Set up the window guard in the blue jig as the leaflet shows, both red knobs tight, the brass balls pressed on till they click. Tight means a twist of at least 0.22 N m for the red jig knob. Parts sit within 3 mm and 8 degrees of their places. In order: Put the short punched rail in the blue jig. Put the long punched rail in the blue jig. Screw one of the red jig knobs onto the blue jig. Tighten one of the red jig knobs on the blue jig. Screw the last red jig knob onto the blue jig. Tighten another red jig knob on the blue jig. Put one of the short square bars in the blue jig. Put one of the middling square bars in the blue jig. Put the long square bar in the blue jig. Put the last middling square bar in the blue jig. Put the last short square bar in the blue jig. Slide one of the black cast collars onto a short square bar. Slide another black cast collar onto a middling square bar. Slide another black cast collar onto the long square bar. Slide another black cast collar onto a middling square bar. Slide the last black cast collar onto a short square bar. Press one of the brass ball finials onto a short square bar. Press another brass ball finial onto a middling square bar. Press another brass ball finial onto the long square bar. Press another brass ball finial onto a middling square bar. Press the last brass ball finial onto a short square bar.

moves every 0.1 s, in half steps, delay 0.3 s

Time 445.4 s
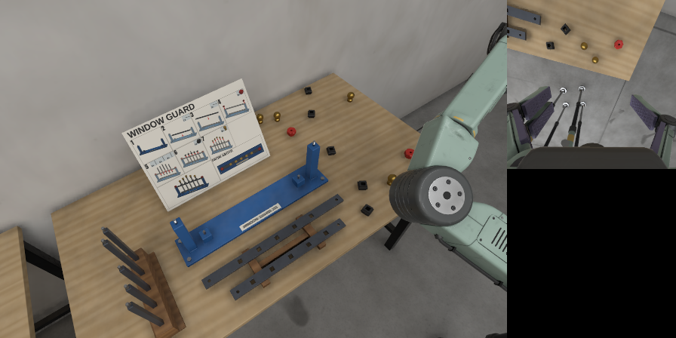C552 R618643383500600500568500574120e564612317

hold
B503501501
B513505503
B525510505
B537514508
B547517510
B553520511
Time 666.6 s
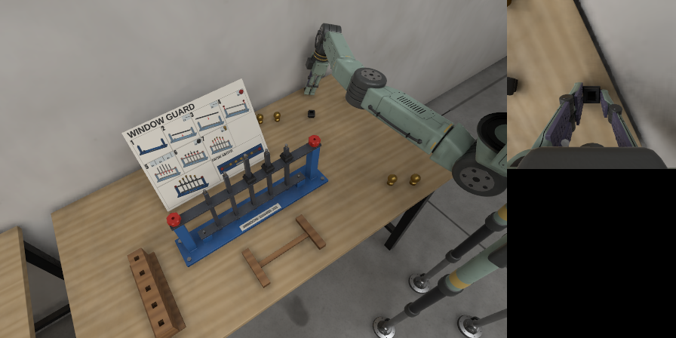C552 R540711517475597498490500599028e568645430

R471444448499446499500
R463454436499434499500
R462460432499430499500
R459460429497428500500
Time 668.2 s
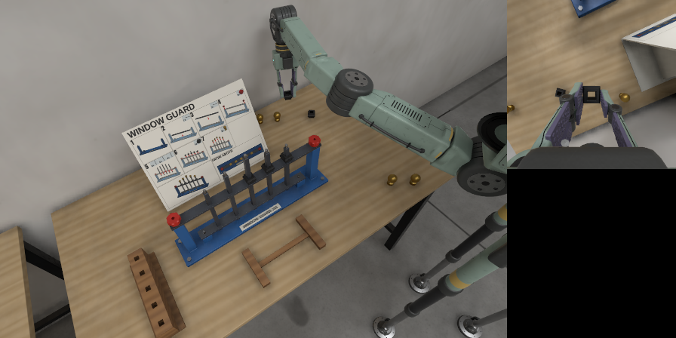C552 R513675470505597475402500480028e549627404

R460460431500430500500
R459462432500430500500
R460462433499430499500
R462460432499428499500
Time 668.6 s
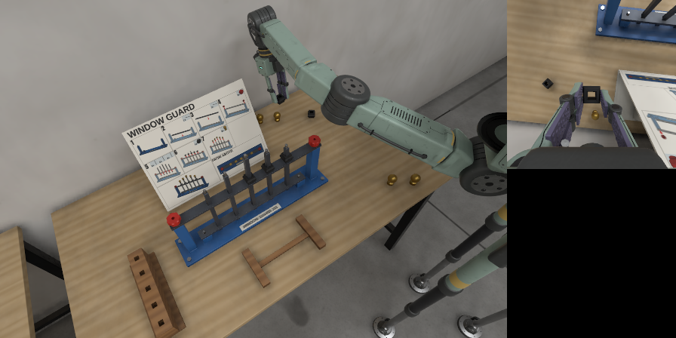C552 R504667455518597481426501433028e544624393

R462462432500430500500
R460464428499430501500
R462464429499430499500
R464466429499430499500
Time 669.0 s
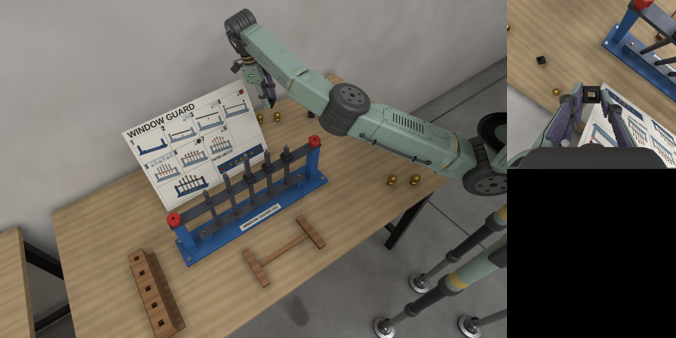C552 R496658440525596493470501405028e541621381

R466468425500428500500
R468470424500430500500
R468470424500430500500
R469474422500430500500
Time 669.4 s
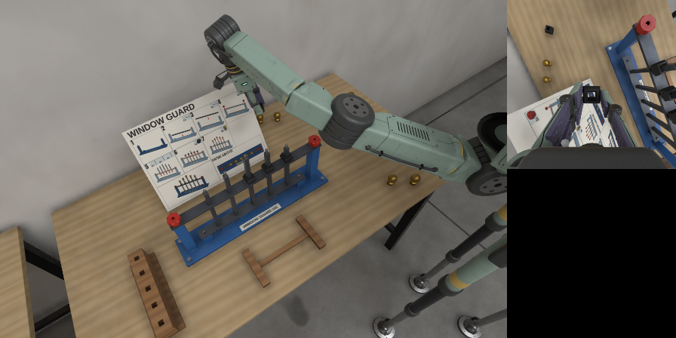C552 R487651425526596506522500403028e539617367

R473476421500430500500
R475478420499430499500
R475478417499430499500
R476480416500430500500
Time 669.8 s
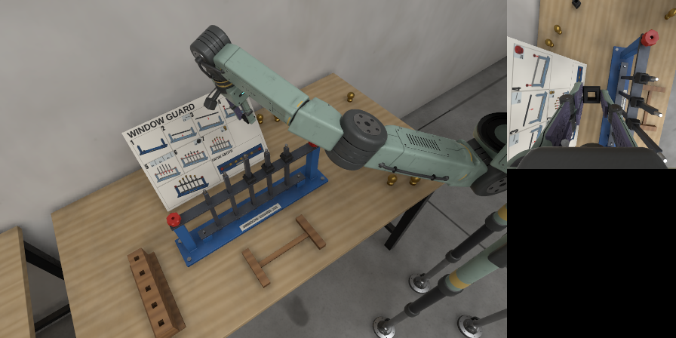C552 R480644408519597518569500428028e541613350

R479482416500430500500
R481484414500430500500e525500433
R482488416500432500500e517520436
R481492414500430500500e515526440
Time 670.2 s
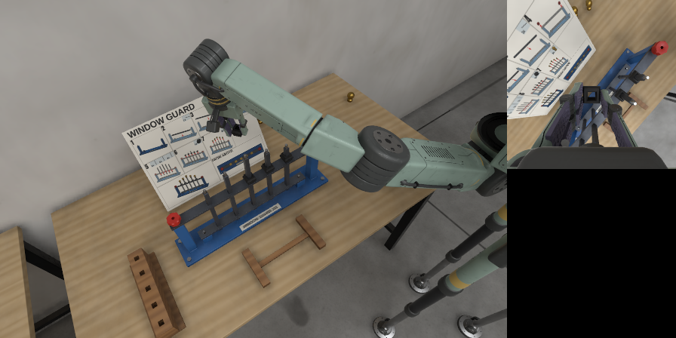C552 R475640390508597525596500472028e546609334

R483494417500432500500e520512448
R488510437499444499500
R493522460499460499500
R495520480500478500500
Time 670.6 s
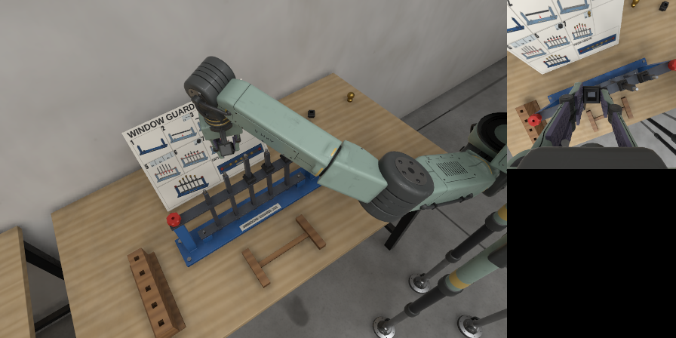C552 R470637369492597525595500531028e552612317

hold
R500500500
hold
hold
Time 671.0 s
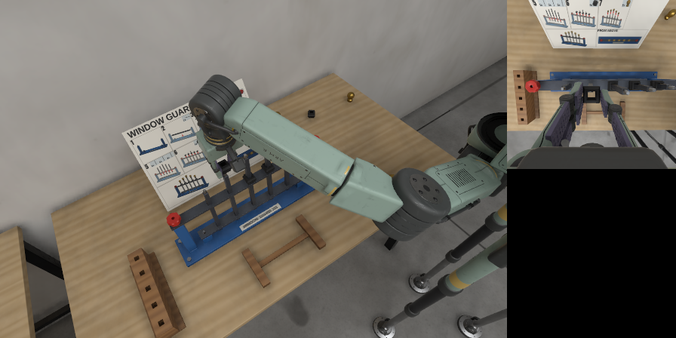C552 R469640361486597522584500554028e555612313

R499506501
R496514504499502501500
R498522504
R500526503
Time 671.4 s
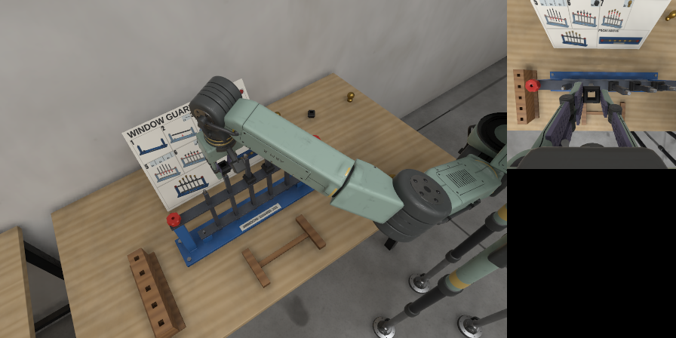C552 R469640362486597522584500554028e554612313

R500524500
R499528499
R500544500
R501562499
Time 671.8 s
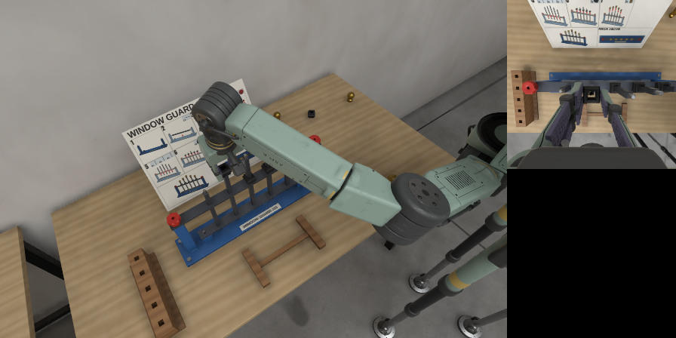C552 R468645362486597521585501553028e554614312

R501572499
R501570499
R500552500
R500530500
